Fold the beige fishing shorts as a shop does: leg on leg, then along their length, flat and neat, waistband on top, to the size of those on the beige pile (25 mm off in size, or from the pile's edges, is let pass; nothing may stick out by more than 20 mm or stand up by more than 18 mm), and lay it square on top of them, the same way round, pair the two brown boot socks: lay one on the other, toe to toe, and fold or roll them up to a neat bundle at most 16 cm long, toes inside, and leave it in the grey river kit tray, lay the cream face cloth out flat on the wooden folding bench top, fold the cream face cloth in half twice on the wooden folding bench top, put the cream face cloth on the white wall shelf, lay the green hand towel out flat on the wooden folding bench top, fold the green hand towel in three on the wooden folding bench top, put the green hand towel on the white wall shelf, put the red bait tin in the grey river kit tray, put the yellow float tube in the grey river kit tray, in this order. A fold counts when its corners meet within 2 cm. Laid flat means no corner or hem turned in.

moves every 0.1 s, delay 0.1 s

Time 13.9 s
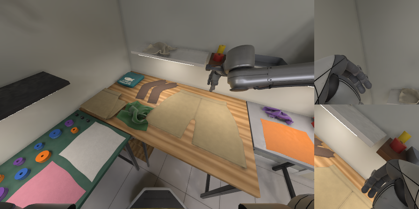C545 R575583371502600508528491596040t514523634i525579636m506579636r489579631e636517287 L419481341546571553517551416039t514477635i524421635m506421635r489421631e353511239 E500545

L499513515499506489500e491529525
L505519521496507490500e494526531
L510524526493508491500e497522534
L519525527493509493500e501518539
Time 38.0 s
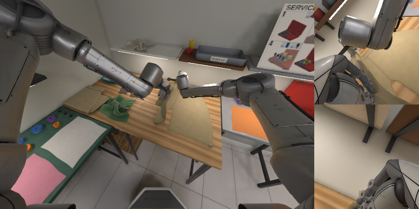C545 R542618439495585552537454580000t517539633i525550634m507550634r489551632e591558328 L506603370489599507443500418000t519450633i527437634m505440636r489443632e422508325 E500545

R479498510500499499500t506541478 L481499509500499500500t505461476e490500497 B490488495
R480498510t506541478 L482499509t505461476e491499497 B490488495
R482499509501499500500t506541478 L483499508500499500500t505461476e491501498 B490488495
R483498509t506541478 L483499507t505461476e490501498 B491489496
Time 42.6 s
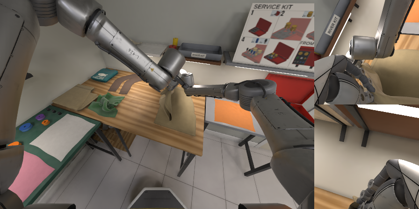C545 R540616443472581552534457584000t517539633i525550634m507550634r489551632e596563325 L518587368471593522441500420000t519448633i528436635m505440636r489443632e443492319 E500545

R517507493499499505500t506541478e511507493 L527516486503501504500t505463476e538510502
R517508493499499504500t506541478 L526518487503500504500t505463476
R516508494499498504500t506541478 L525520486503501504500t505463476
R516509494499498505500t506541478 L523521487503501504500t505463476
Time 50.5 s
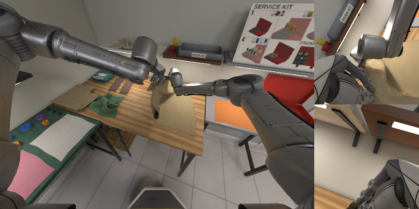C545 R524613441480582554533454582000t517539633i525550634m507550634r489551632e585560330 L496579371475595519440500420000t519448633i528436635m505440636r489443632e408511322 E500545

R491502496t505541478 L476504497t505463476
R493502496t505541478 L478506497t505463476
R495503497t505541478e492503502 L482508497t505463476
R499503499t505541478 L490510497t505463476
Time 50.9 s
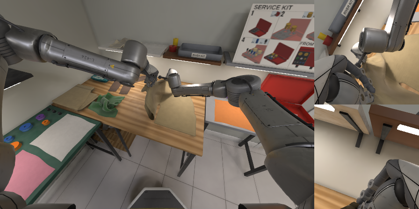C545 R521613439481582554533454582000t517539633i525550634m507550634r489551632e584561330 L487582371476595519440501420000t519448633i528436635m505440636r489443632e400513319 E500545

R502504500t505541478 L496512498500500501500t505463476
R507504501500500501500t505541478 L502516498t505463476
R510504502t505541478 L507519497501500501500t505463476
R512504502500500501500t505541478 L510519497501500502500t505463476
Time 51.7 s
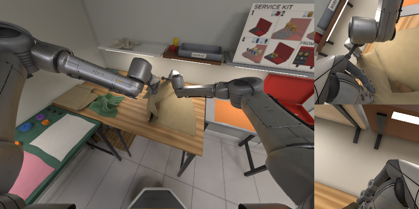C545 R526616440477582553533455583000t517539633i525550634m507550634r489551632e586563329 L491595370473594521440500420000t519448633i528437635m505440636r489443632e404521323 E500545

R513502500499499503500t505541478 L519511495501500502500t505463476
R513502500t505541478e506503497 L519511495502500502500t505463476
R513502499500499502500t505541478e507502496 L519511495t505463476
R512501499500499502500t505541478e506503497 L519510495502500502500t505463476
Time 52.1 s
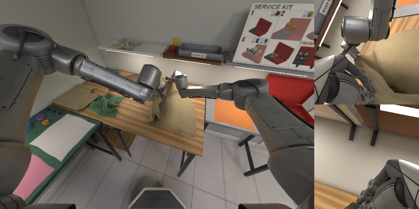C545 R531618440474582552533457584000t517539633i525550634m507550634r489551632e590563328 L498600369470593522440500420000t519448633i528437634m505440636r489443632e412524327 E500545

R511501498500499503500t505541478e506504497 L519509495502500502500t505463476
R511501498499500503500t505541478e506504496 L519509494502500502500t505463476
R511501498499500502500t505541478e505504497 L518509494502500502500t505463476
R511502497499499502500t505541478e505505498 L518509494502500502500t505463476
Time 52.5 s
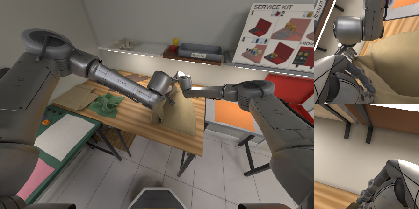C545 R535619440470581550534460585000t517539633i525550634m507550635r489551632e594564326 L506604367468591524440500420000t519448633i528437634m505440636r489443632e422527331 E500545

R511501497500499502500t505541478e506505497 L518507494502500502500t505463476
R511501497500499502500t505541478 L518507493502500502500t505463476
R510502497499499503500t505541478 L518508493502500502500t505463476
R511502497499499503500t505541478 L517509494501500502500t505463476
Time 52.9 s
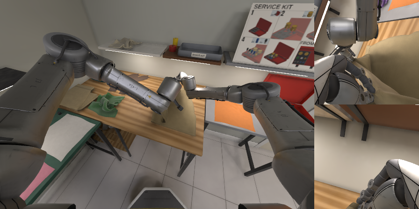C545 R540620439467581549534462586000t517539633i525550634m507550635r489551632e598565324 L514607365465590527440500420000t519448633i528437634m505440636r489443632e431529333 E500545

R511502498499499503500t505541478 L517509494501500502500t505463476
R511502498t505541478 L517509494502500502500t505463476
R511503497499499502500t505541478 L517509494502501502500t505463476e524508501
R511504497499499503500t505541478 L517508494502501502500t505463476e524505500
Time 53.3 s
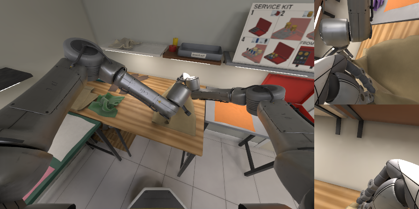C545 R545621439464580548535464587000t517539633i525550634m507550635r489551632e601566322 L522612363462588528440500420000t519448633i528437634m505440636r489443632e441533334 E500545

R511504497499500503500t505541478 L517508494502500502500t505463476
R511504497499499503500t505541478 L517509494502500502500t505463476
R511505497499499503500t505541478 L517509494502500502500t505463476
R511505497499499503500t505541478 L517509494t505463476
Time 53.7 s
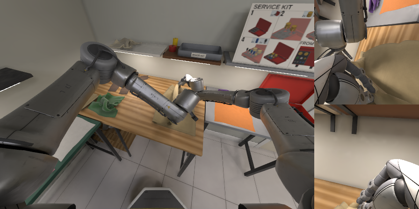C545 R550624438459579546535467588000t517539633i525550634m507550635r489551632e605568320 L529616361459586530440500420000t519448633i528437634m505440636r489443632e451536334 E500545

R511505497499500503500t505541478 L517510494502500501500t505463476
R510505497499500503500t505541478 L516510493502500502500t505463476
R509505496499499502500t505541478 L516510493502501502500t505463476
R509505496498499502500t505541478 L516510493502501502500t505463476
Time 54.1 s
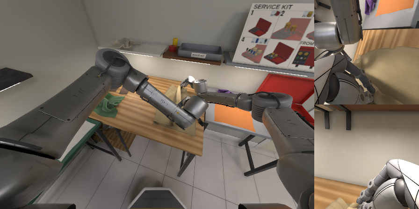C545 R554627437456578544536471589000t517539633i525550634m507550635r489551632e607571317 L536621359456584532440500420000t519448633i528437634m505440636r489443632e461540333 E500545

R509505496498500502500t505541478e501502499 L516510493t505463476e522509494
R509505497499500502500t505541478e500503499 L516510493502500502500t505463476
R509505497499500502500t505541478e500505498 L516510494t505463476
R509506497498500502500t505541478 L515511494502500501500t505463476
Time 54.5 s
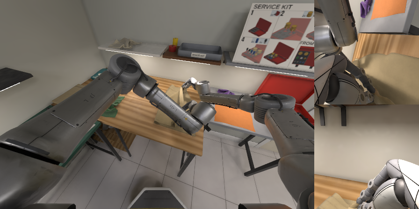C545 R558630436453578542536474589000t517539633i525550634m507550635r489551632e609572316 L544625357454582535440500420000t519448633i528437634m505440636r489443632e470544330 E500545

R508506496498499502500t505541478 L515511493502500502500t505463476
R508507496498499502500t505541478 L515511493t505463476e519518492
R509507496498500502500t505541478 L515512493501501501500t505463476e514526493
R508507496498500502500t505541478 L514513493501501501500t505463476e511532493
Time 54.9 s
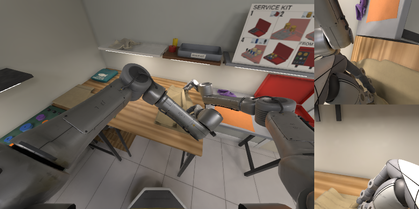C545 R562634434450577539536478591000t517540633i525550634m507550635r489551632e610575314 L550632355451580536440500420000t519448633i528437634m505440636r489443632e478550327 E500545

R509510496498500502500t505541478 L513513493t505463476e508535493
R510510496497500502500t505541478 L512513493501500500500t505463476e509534491
R510510496496500502500t505541478 L512514493t505463476e508531490
R507508496497500501500t505541478 L510512494t505463476e508523491
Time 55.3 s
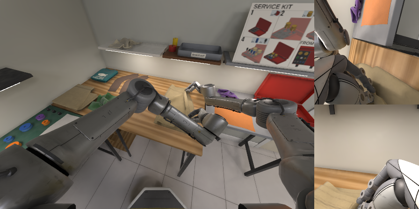C545 R566638433448577536536483592000t517540633i525550634m507550635r489551632e612576313 L556637353450579537440500420000t519448633i528437634m505440636r489443632e482562324 E500545

R505506497498500501500t505541478 L506509495t505463476
R503503498t505541478 L503505496t505463476
R500501499499501500500t505541478 Lt505463476
Rt505541478 Lt505463476
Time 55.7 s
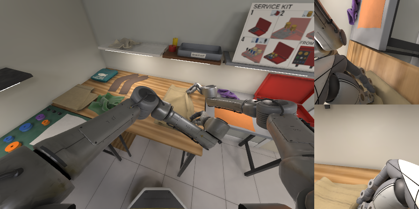C545 R568641432446578533537486592000t517540633i525550634m507550635r489551632e612576313 L559640352450579537440500420000t519448633i528437634m505440636r489443632e485568321 E500545

R498497499t505541478 Lt505463476
Rt505541478 Lt505463476
R499498499t505541478 Lt505463476
Rt505541478 Lt505463476
Rt505541478 L499499499t505463476
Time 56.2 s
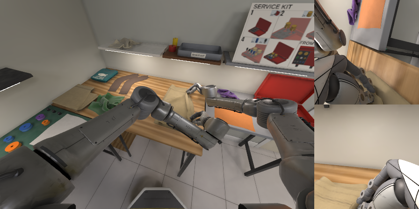C545 R568641432447578533537486592000t517540633i525550634m507550635r489551632e612575313 L559640352451579537440500420000t519448633i528437634m505440636r489443632e485569321 E500545

R500500500t505541478 L500502498t505463476
R502502501t505541478 L501505496t505463476
R502502501t505541478 L502506495t505463476
R502501501t505541478 L502506495t505463476
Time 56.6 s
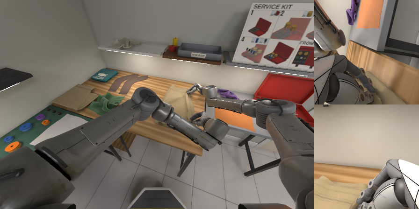C545 R569642432447578533537486592000t517540633i525550634m507550635r489551632e612576313 L560642351451579537440500420000t519448633i528437635m505440636r489443632e486570321 E500545

R501500501t505541478 L501503496t505463476
Rt505541478 L500501497t505463476
Rt505541478 Lt505463476
Rt505541478 Lt505463476
Rt505539479i493479488m498489493r500501500 Lt505464477i494520491m501514493
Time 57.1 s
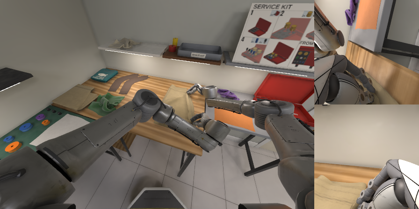C545 R570642433446578533537486592000t517540633i525550634m507550635r489551632e611577313 L560643351451578537440501420000t519448633i528436635m505440636r489443632e487571320 E500545

Rt502525489i497493496m499500498r499509501 Lt501481489i496510496m501504497r500492501
Rt498498499i500516502m500517501r499523502 Lt497512500i498492500m502487500r500484501
Rt497480500i501526501m500530502r500526501 Lt495531501i500483500m501483499r500479500
Rt496474501i500527500m500526500r501524499 Lt494537502i500481501m501478500r500486499
Rt496478501i499521499m500517499r501512498 Lt496526501m500484500r500489499
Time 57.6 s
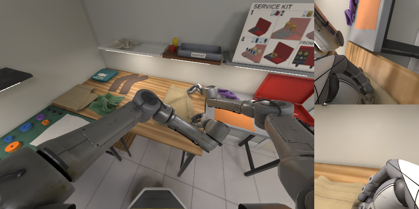C545 R570642433447578533537486592012t516537633i525564636m507566636r488572633e611577313 L560643350451579537440500420013t517458633i525428635m506430635r489428632e487571320 E500545

Rt499492500i499510499m500508499r500506499 Lt499509500i500496500m500493500r500493499
Ri500503500 Lm500499500r500495500
Rt500501500
Rm500500501
